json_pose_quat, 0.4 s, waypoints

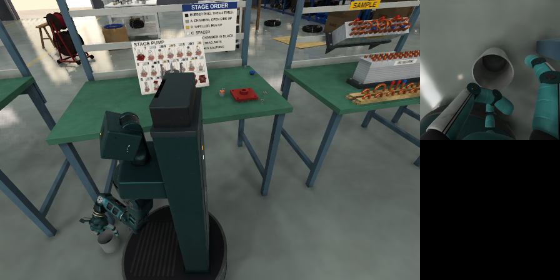R 459 -125 145, 6 10 -99, -48 -87 -12, 107, tips 0 28 103, 68 39 152, -68 39 152. Base. Camera -215 501 1328, 2 -79 -62, -100 -1 -3
{"arm": {"position": [0.459, -0.125, 0.145], "rotation": [0.057, -0.967, 0.248, -0.018], "gripper": 0.107, "thumb": [0.000, 0.028, 0.103], "index": [0.068, 0.039, 0.152], "middle": [-0.068, 0.039, 0.152]}, "base": [0.000, 0.000, 0.000]}

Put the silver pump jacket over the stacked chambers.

{"arm": {"position": [0.457, -0.127, 0.148], "rotation": [0.002, -0.968, 0.249, -0.003], "thumb": [0.000, 0.028, 0.102], "index": [0.068, 0.040, 0.152], "middle": [-0.068, 0.040, 0.152]}}
